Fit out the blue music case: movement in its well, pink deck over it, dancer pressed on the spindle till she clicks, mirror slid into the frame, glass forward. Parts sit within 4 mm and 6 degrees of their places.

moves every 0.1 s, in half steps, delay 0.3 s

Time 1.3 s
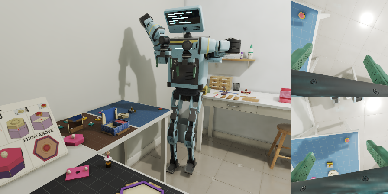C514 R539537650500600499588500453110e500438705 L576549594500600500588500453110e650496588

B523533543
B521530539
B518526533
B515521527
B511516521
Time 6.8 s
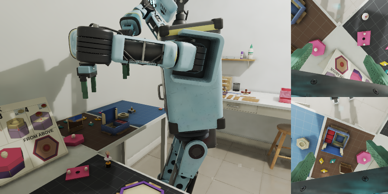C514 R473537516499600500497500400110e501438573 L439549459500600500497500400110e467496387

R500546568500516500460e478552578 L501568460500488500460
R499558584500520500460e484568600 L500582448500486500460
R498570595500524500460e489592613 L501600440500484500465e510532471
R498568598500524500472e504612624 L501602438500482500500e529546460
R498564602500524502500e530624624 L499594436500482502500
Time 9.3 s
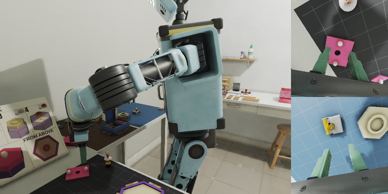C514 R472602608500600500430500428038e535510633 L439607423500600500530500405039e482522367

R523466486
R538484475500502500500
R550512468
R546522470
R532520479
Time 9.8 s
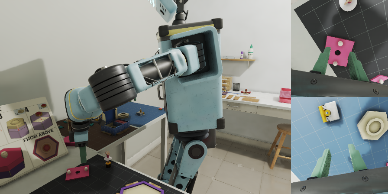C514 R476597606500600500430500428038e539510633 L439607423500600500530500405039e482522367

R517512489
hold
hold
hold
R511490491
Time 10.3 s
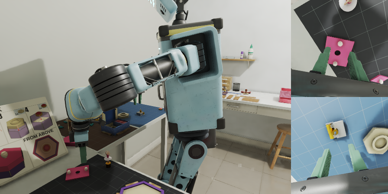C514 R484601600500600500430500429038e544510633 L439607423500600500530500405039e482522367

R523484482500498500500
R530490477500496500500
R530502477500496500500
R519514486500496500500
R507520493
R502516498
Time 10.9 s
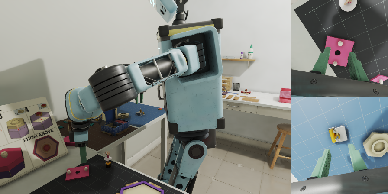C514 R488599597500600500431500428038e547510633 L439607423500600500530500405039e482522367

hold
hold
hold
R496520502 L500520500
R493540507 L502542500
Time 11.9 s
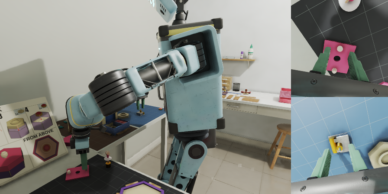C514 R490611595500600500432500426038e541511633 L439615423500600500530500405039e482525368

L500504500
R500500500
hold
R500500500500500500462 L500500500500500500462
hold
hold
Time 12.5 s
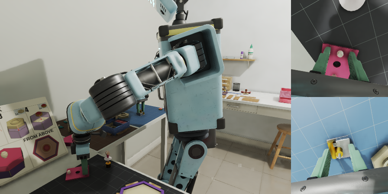C514 R490616595500600500432500426038e536512633 L439620423500600500530500405039e481528370

hold
hold
hold
R500476500 L500476500
R500448498 L500448500
R497420488500498500500 L500418500
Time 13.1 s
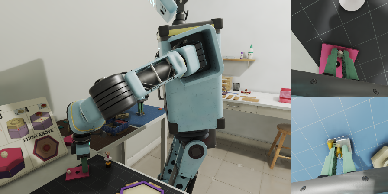C514 R490616595500600500432500426013e536512633 L439620423500600500530500405012e481528370

R496404474 L500400500
R488404447500496500500 L498392500
R480418421500494500500 L500398500
R472444402500494498500 L500412500e507458487
R465466388500494498500 L498424500502498500500e503462492
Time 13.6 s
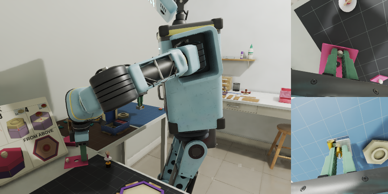C514 R490600593500600500433500426013e545510633 L439603423500600500530500405012e483521366

R457484385e353506466 L498444500
R451494386498496500500e353510450 L500460500
R447500388498494500500e360508435 L500476500
R441502392e369506422
R437506393500496500500e383508415
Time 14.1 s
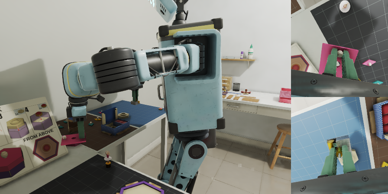C514 R481586566500600501436501423013e518509630 L439581423500600501531501405012e485510362

R433508397498494500500e401510412
R432516407498494500500e419512412
R435526419
R449534438500496502500
R460540457
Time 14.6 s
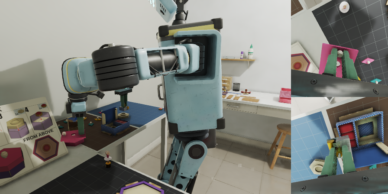C514 R464587537501600500440501420013e484512608 L439578423500600500531501405012e485509362

R476540476
R487536489498498500500
R496522496
hold
hold
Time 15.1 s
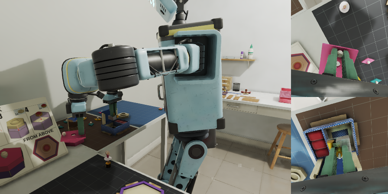C514 R451596521500600501442501418013e472518591 L439578423500600501531501405012e485509362

hold
hold
R498530504500500502500
R496558506
R498558506
R498538502
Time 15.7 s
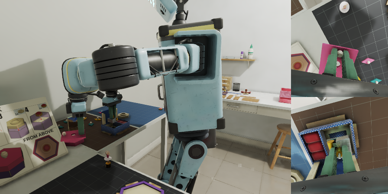C514 R451599521500600500443500418013e472519591 L439578423500600501531501405012e485509362

R500528500
R500522498 L500500500
R500518500
R500514502
R500508500
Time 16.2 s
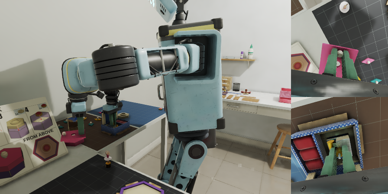C514 R450611522499600500443500418013e472526589 L439578423500600501531501405012e485509362

hold
hold
R500500500500500500525 L504504524500508500500
R500498500 L510508553500516500500
R500496500 L515514581498522500500
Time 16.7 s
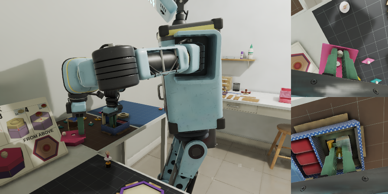C514 R450614522499600500443500418013e473528589 L439578423500600501531501405012e485509362

R500490502 L518518603500528500500
R500472502 L523520616500534500500
R500448502 L524518620500534500500
R502424506 L524520624500534500500e444514597
R505410514 L524522622500534500500e450512602
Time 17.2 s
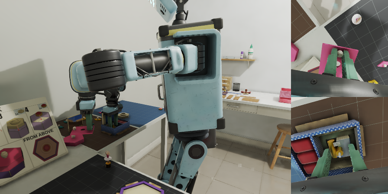C514 R450613522499600500443500418038e473527589 L443581443500600500512500401012e476512371

R511404535 L524520622502536500500e456516606
R519410561e535442563 L524522624502536500500e465520611
R523430584e554450578 L524522622500534500500
R522450601 L524520620500534502500
R519472609 L523526614500532500500
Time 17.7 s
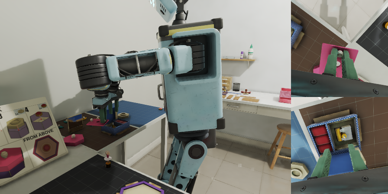C514 R452590528499600500443500418038e475516596 L450587476501600500478500402012e462516398

R511482613 L521526607500530500500
R503492616 L517528589502526500500
R497498613 L514528569502522502500
R488500603 L510530545500514502500
R483498594 L504528526
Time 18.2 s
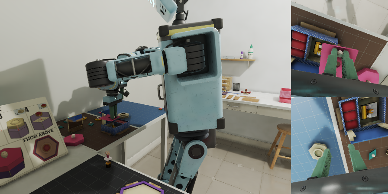C514 R457580556499600500443499418038e495508618 L457594507501600499450500413012e459522429

R483498582e539492517 L501518510
R481500566 L500504502502500500500
R482498550
R489500535
R493500519
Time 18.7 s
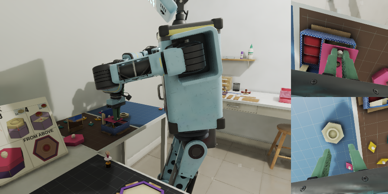C514 R454579582500600500443500418038e513507628 L458600516500600500443499418012e462526441

hold
hold
R500500500
L498502502
L498512504496500502500
L499524508495500506500
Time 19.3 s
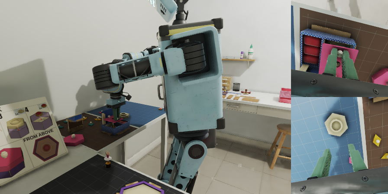C514 R452579588500600500443500418038e515507629 L459600516500600500443500418012e462526441

L496526506
L496524504
L496522500
L498522500
L500520500
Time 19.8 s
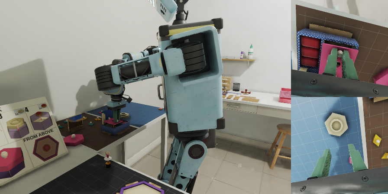C514 R452580589500600500443500418038e515507629 L458605518497600498443496418012e463527444

L502516500
L500514500
L500514500
hold
hold
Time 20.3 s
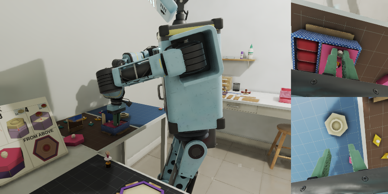C514 R452579589500600500443500418038e515507629 L458610518497600498443497418012e464530445

L500492500
L500478500
L500478500
hold
hold
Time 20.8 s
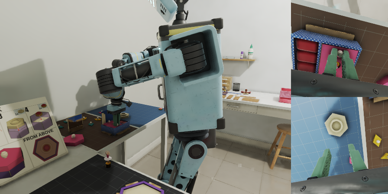C514 R452580589500600500443500418038e515507629 L458609518497600498443497418012e464531445

L498500500
L498500500500500498500
L500502500499502492500
L502506500499504488500
L500512500499502490500
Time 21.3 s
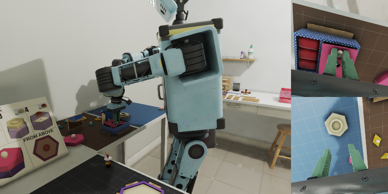C514 R452579589500600500443500418038e515507629 L458607518497600498443497418012e463529445

L500514500
L500514500
L500512500
L500508500
hold
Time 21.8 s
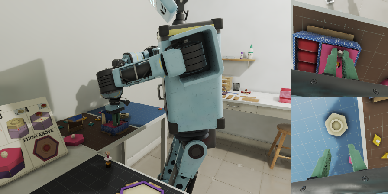C514 R452580589500600500443500418038e515507629 L458609518504600497442500419012e464531446

hold
L500502500500500500526
hold
hold
hold
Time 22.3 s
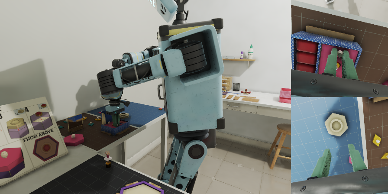C514 R452579589500600500443500418038e515507629 L458611518504600497442500419012e465532446

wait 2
L500500500
L500496500
L500480500
L498456500
L498432502500500502500
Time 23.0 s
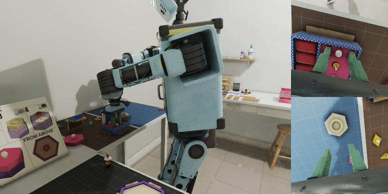C514 R452580589500600500443500418038e515507629 L458611518504600497442500419038e465532446

L498412502502500504500
L500408500504500504500
L500416500502500504500
L498432502502500504500
L498448502
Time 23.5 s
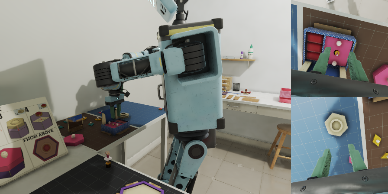C514 R452579589500600500443500418038e515507629 L457594518502600499442500419038e462524444

L500468500
hold
L500498500
hold
hold
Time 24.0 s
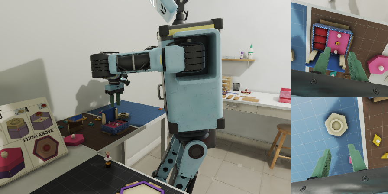C514 R452580589500600500443500418038e515507629 L457579518500600500442500419038e460515441

B501497502
B506491507
B512483514
B517478518
B517477518
B512483514
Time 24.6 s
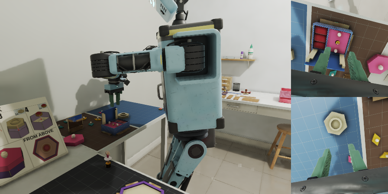C514 R450579589499600500444500417038e513507630 L456579519500600500443500418038e459514442

B505492507
hold
hold
hold
hold
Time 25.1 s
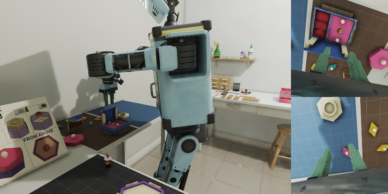C514 R437580594500600500448500414038e499507638 L447580524500600500447500415038e455514447

hold
hold
hold
R486500481500512500500 L504502476500498500500
R473502460500526500500 L506506451500496500500
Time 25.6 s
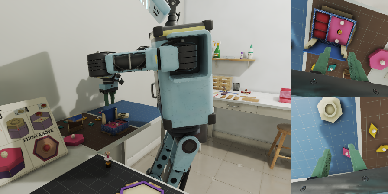C514 R438580594500600500448500414038e499507638 L448580524500600500447500415038e455514447

R457506435500540500500 L510512423500492500500
R447508420500552500500 L514516401500490500500
R441510410500558500500 L517520388500490500500
R436512405500562500500 L519522384500490500500
R434512401500564500500e415506421 L518522380500490500500
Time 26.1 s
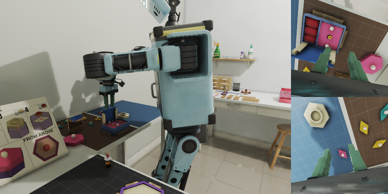C514 R431580584500600500430500429038e491507633 L450581511500600500450500413038e454515437

R436512401500564500500e423506414 L518520380500490500500
R434512403500564502500e431510411 L518522380500490498500
R434512403498566502500e436514405 L518522380500488498500
R436512403498564500500 L519522382498488500500
R436510403500562500500 L519518384498490500500
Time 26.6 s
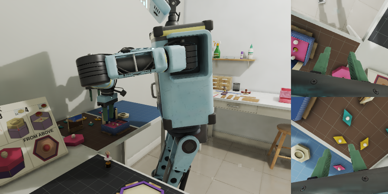C514 R413583558500600501402500480038e467509613 L454587479499600501459500409038e459516406

R441512410500560500500 L519520388500490498500
R445512420500554502500 L516518398500490500500
R454510433500544502500 L513516415498492500500
R463508445500536500500 L510512431500494500500
R469506458500524500500 L508510445
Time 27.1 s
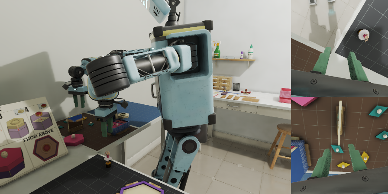C514 R396587532500600500407500538038e452514585 L459593447500600501469500405038e477516378

R477504470500510502500 L507508461
R489502485 L502504480
R496500496 L500500494
hold
hold
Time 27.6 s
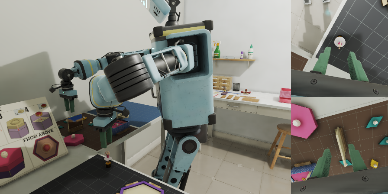C514 R387588519500600500419500558038e449517563 L461595431499600501472501404038e492515365

hold
hold
R500502502 L500502500
R500504502
R500504500
L500502500
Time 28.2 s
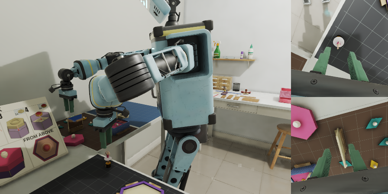C514 R387588519499600500419499558038e449517562 L461595431499600501472500404038e493515365

hold
hold
R504516504 L502522504e491504507
R506532505500498500500 L502544504
R504540506 L500552502498502500500
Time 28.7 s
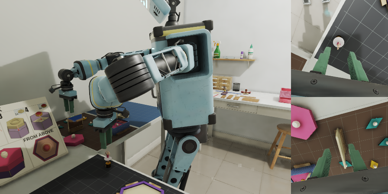C514 R387589519499600500419499558038e449518562 L461596431499600501472500404038e493515365

R502536502 L500548500
R502528500 L500540500500500500500
R500520500 L500528500
R500510500 L500514500
hold
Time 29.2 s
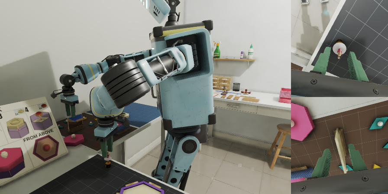C514 R388597520499600500418499557038e450522562 L461607432500600500471500404038e490519367

hold
hold
R500500500500500500462 L500500500500500500462
hold
hold
hold
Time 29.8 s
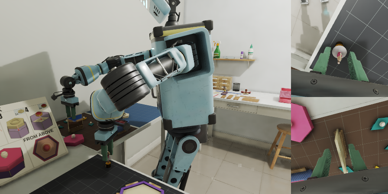C514 R388599520499600500418499557038e450523562 L461610432499600500472500404038e490521368

hold
hold
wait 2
R500476500 L500476500
R498448504 L498450504500498500500
R498424526 L497426518500484500500
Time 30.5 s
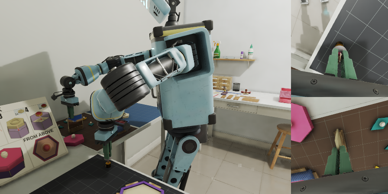C514 R388599520499600500418499557004e450523562 L461610432499600500472500404009e490521368

R500416550 L497414534500468500500
R496412575500500498500 L491422567500458500500e452476532
R495416587 L488442595500456498500e425486560
R495426589 L485464612500456500500e414500581
R495430585 L486480620500454500500e417510593
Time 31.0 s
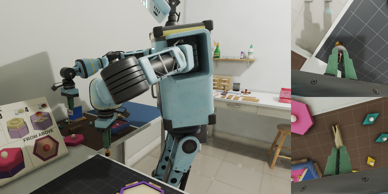C514 R388584526499600500418499557004e450515571 L461595436499600500483500401009e489516367

R498442572 L488492619502454500500e424516600
R497450558 L486496620502454502500
R498464544 L485498618502456502500
R498470530 L484498620500456502500
R499484516 L486498620500454500500
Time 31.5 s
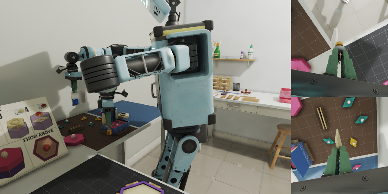C514 R387564548500600500418500557004e453504588 L457586465500600499526499403009e468516390

L486498620502454500500
L487498611502458502500
L488500599500464502500
L489500585500468502500
L492500569502474500500
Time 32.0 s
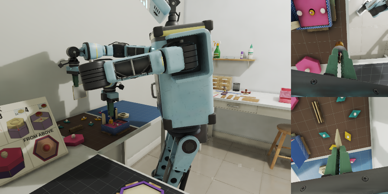C514 R387558556500600500418500557004e455501592 L454585498500600499564499423009e456522421

L494500553502484500500
L495498539
R500500500 L498498520500498502500
L498500506
hold
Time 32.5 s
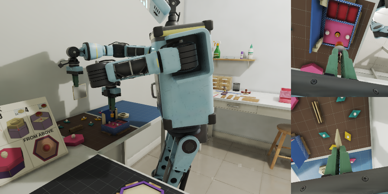C514 R387558556500600500418500557004e455501592 L452585520500600499582499442009e456524443

hold
L502522498500500498500
L502544496
L500548496
L498538498
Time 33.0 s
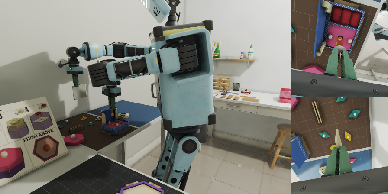C514 R387558555500600500418500557004e455501592 L451585523500600499582500443009e456523446

L500528500
L502520500
L500514500
L500510500
L500506500
